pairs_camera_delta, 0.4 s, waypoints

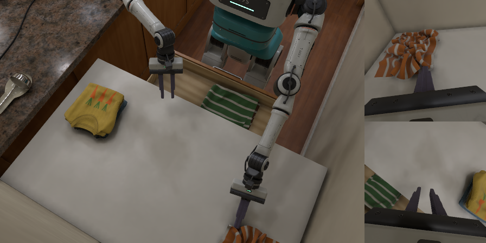R -61 -112 1377, 1 74 67, -100 2 -1, 30. L 210 391 1258, -26 94 22, -94 -29 15, 0. Base. Camera 2121, 0 -44 -90

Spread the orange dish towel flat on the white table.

R: position x=+0 y=+1 z=+0 rotation rx=+0.1 ry=+0.0 rz=+0.0 | L: position x=-2 y=-13 z=+13 rotation rx=+0.6 ry=+0.2 rz=-0.2 grip=+3 | base forward=+0 left=+0 turn_left=+0.0
